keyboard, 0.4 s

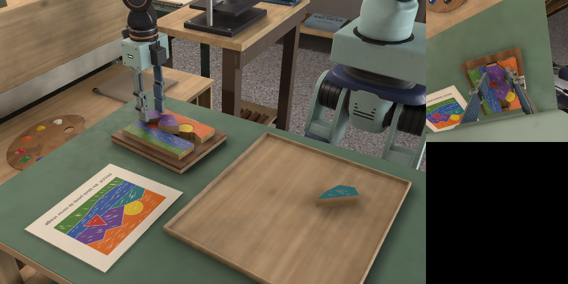R -153 535 943, 1 100 -1, 60 0 80, 43. Base. Camera 601, 0 56 83, 100 0 0

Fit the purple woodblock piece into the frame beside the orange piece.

> f8 x9
